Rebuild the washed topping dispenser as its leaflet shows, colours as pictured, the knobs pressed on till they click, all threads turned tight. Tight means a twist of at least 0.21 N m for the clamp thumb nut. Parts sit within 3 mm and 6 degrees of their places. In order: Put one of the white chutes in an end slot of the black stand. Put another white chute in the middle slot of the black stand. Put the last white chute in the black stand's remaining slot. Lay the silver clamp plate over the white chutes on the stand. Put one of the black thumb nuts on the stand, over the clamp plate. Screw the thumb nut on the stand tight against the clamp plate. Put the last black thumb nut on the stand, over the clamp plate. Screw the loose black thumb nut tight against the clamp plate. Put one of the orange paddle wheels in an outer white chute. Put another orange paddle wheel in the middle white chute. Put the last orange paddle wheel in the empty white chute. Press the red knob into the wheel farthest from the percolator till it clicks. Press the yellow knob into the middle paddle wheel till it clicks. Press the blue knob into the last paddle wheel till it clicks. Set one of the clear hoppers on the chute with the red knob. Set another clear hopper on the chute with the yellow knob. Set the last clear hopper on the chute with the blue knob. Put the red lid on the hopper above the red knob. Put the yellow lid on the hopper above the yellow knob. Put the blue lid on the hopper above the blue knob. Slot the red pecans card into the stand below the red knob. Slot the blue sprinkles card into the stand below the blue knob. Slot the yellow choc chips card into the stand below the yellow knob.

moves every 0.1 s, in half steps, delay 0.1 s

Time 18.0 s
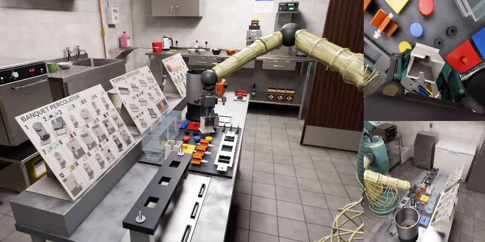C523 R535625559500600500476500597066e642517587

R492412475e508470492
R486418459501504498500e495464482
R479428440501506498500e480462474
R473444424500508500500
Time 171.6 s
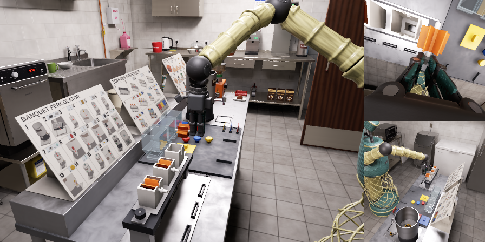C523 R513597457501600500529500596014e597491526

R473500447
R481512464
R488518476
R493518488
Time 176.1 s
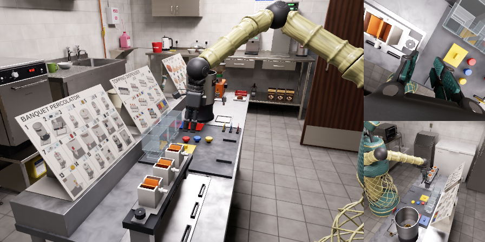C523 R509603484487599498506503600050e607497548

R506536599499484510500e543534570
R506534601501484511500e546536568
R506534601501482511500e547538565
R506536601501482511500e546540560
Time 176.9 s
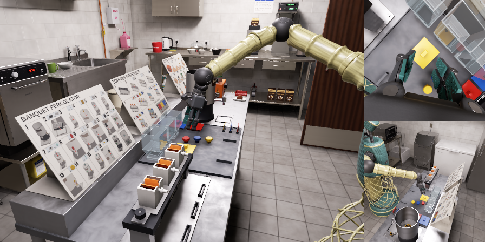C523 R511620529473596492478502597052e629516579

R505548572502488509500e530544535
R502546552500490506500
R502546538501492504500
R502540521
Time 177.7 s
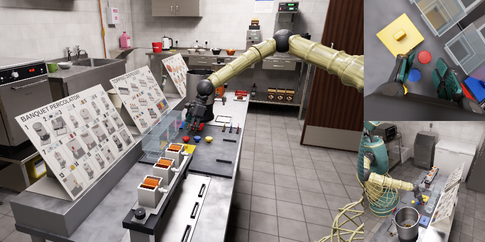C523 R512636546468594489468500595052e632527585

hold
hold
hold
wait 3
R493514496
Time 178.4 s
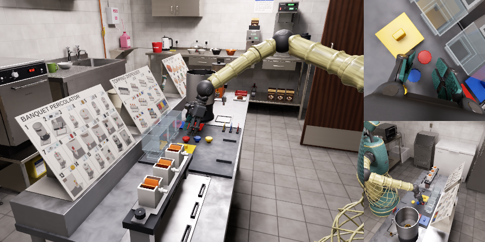C523 R512637546468594489468500595052e632527585

R488530492e481520495
R486540492
R487536494
R492524498
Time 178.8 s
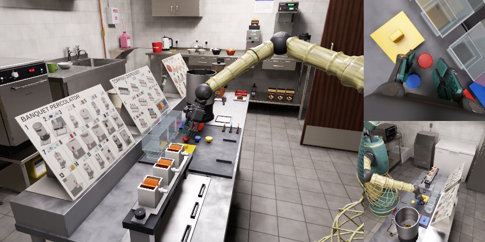C523 R509643545468594489468500595052e627531583

R495514496
R499508498
hold
hold
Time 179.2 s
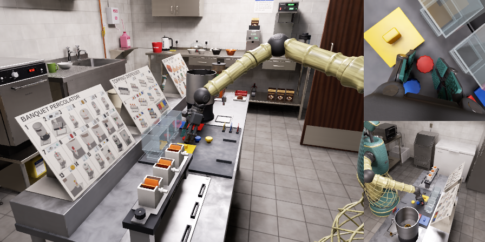C523 R508646545468594489468500595052e626532583

R501498498500500500475
hold
hold
hold
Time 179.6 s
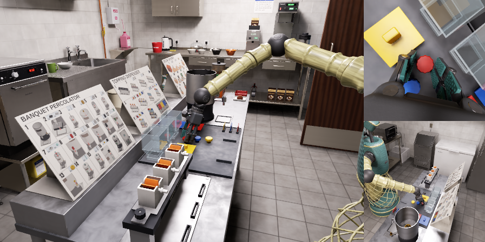C523 R508646545468594489468500595038e626532583

hold
hold
R504486501
R510470503
R516450500
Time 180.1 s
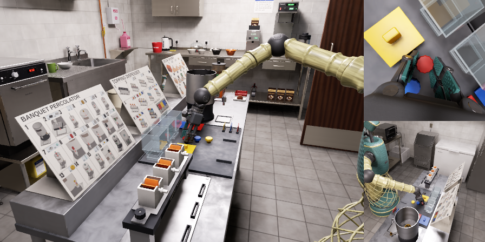C523 R509644545468594489468500595038e628530583

R521438498501498502500e536474514
R525426490505494504500e542468514
R528420481507490504500e539460509
R524424465511484505500e529454500
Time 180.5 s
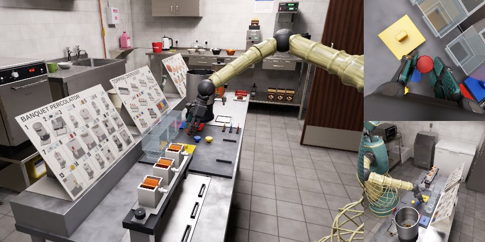C523 R514631544466594490465497594038e636523586

R520436451515480506500e516458494
R515458438518476509500
R509472430520472512500
R506484425520470512500
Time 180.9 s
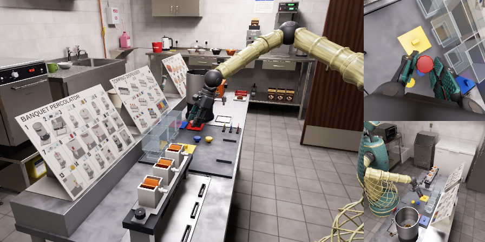C523 R518619533461592495451484586038e637514583

R503490422520470512500e471470469
R501496421522470512500e467478470
R501498421522470512500e465480468
R501498421520470512500e464480465
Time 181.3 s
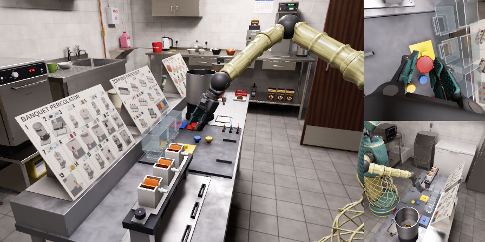C523 R519617517454589500436467569038e631508576

R501498421520472512500e462482465
R501496419522472512500e459482462
R501498419523472513500e456482457
R501498419524472511500e453482452
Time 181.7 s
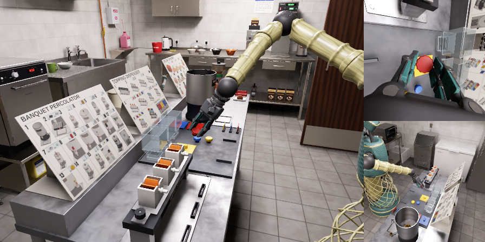C523 R519617500446584503427451548038e622504568

R501498419525474509500e450482447
R501498419526474509500
R503498422527476507500
R503498422529476508500
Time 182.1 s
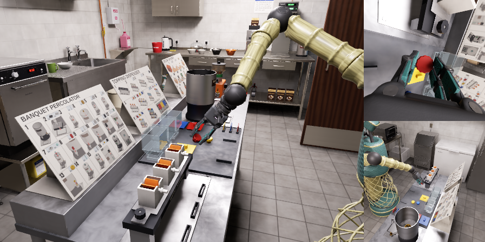C523 R519617483439579507424439522038e611499554

R501498421529476508500
R501498421529476508500e449480413
R503498422529476508500e453480413
R503498422529478508500e455480407
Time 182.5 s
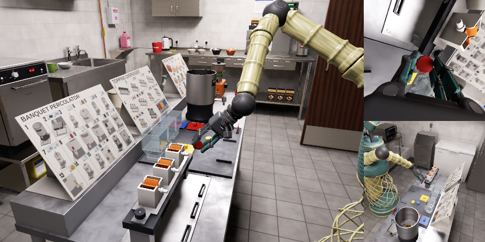C523 R519616468433574512426433498038e602495541

R500496423531478508500e458480403
R501496421531478507500e463482399
R501498419529476506500
R503498420529478506500
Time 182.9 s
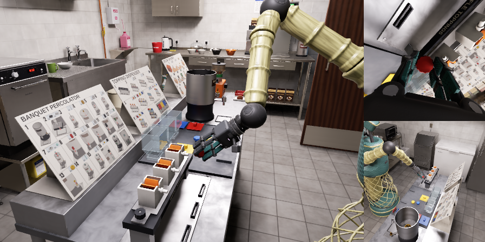C523 R520616449427566516433433467038e592490514

R503496422531480507500
R503498420532482505500e480486385
R501500419532482505500e484490384
R501498421534484503500e492490378
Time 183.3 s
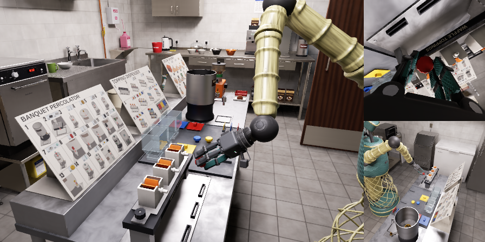C523 R520615432421559519442441443038e588487489

R503498422536484504500e498492377
R503496422536486504500e502496378
R503498422534486503500e495512405
R502498424534486503500e482534443
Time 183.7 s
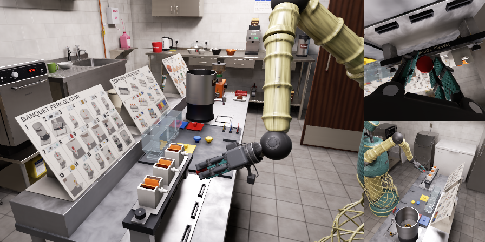C523 R521615416417551524452458423038e588487465

R500498425534484503500e472550465
R493498428534484503500e471556471
R484498429534486503500e470560475
R474500437532486503500e468564487
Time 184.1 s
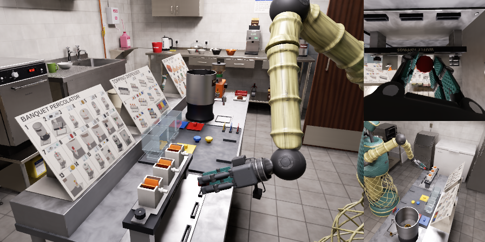C523 R520614399414543527461479410038e582498458

R460498450528488504500e467564499
R451498468522490504500e471558509
R450498480516492502500e478548513
R455498492510494503500e487530511
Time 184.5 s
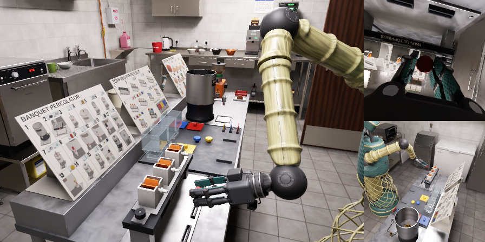C523 R511614390411536528468497405038e576510459

R461498500506496502500e495514505
R474500503
R486500505
hold
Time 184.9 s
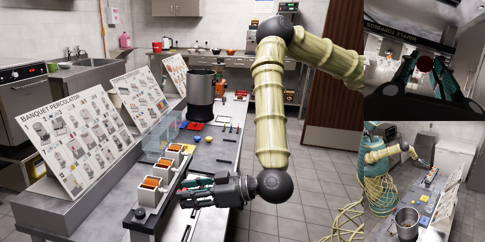C523 R504614389410534528471501404038e575512459

hold
R500500500
hold
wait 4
R491500504
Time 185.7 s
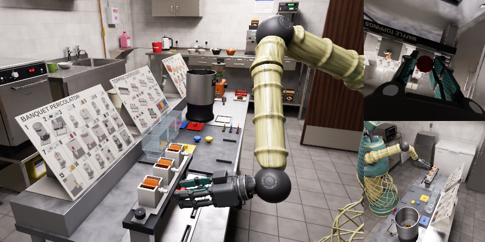C523 R504614389410534528471500404038e575512459

R479498507
R477498508
R482498505e496506507
R486500505e496506507
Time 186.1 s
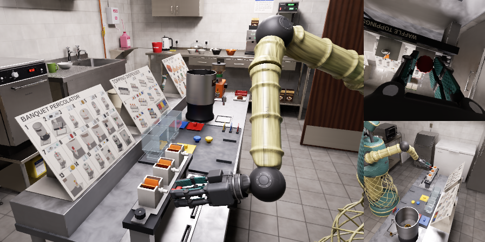C523 R500614391410534528471500404038e574513460

R484500504e498502506
R484498504e499504504
R489498503
R493500502
